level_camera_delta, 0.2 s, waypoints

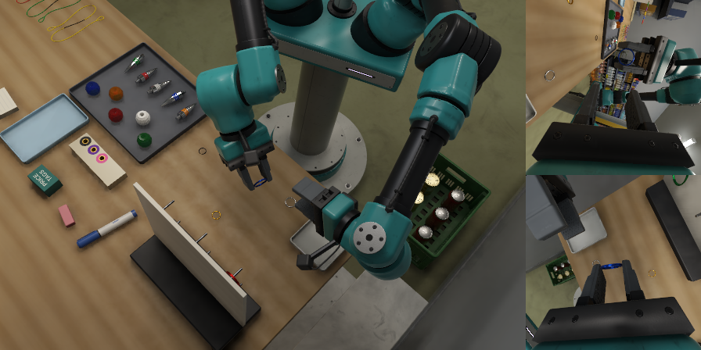R 22 822 440, 34 81 -48, -87 7 -49, 29. L 114 813 399, -66 27 70, -18 -96 19, 42. Camera 972, 4 88 48, 100 -4 0

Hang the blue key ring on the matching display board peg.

R487508494507516504472 L509506505486500487500
